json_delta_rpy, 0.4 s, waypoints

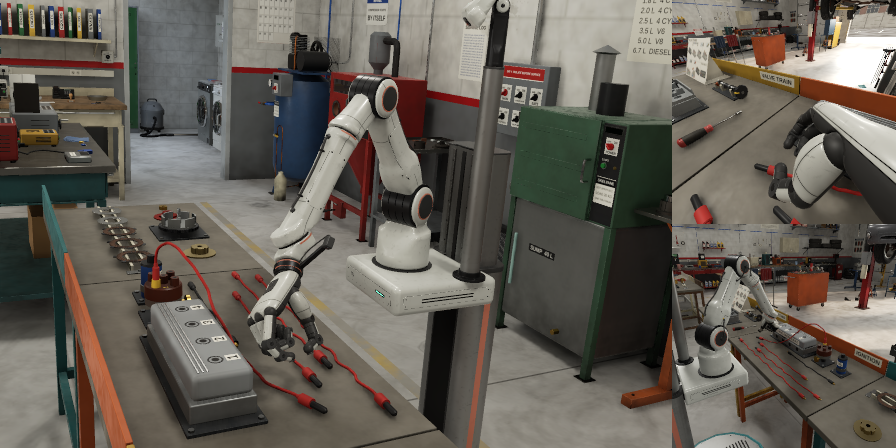R 541 411 973, -23 56 -80, 92 38 1, 16, tips 25 40 155, 24 93 157, 9 62 105, -14 58 94, -30 56 85. Base. Camera 1074 1602 1622, -43 -86 -26, -90 43 6

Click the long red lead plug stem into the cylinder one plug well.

{"arm": {"position": {"x": -9.3, "y": 17.8, "z": -46.0}, "rotation": {"roll": -0.2, "pitch": 0.3, "yaw": -0.2}, "thumb": {"thumb_x": -0.1, "thumb_y": -0.1, "thumb_z": 0.0}, "index": {"index_x": -0.3, "index_y": -0.3, "index_z": -0.2}, "middle": {"middle_x": 0.0, "middle_y": 0.1, "middle_z": 0.2}, "ring": {"ring_x": 0.0, "ring_y": 0.1, "ring_z": -0.2}, "little": {"little_x": 0.1, "little_y": 0.1, "little_z": -0.7}}, "base": {"forward": 0.0, "left": 0.1, "turn_left": 0.0}}
